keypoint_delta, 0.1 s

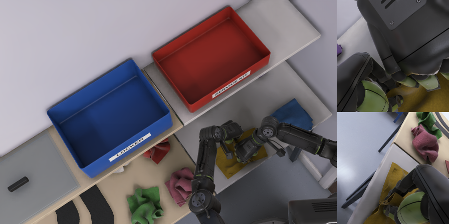R 137 1908 541, 0 100 0, -84 0 -54, 0, tips 15 36 125, 20 52 126, 7 49 126, -13 47 122, -27 49 109. L 89 1910 627, 0 100 -1, -84 0 -54, 0, tips 16 -33 123, 21 -47 124, 5 -46 125, -13 -47 122, -28 -49 109. Base. Camera 1932, -9 92 37, 100 10 0

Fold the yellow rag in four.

R502481501502499501502500501t505535483i500481491m498489494r500501500l500501500 L499480498500499501500499501t503470487i498517492m500508495r500500500l500499500 B500500500
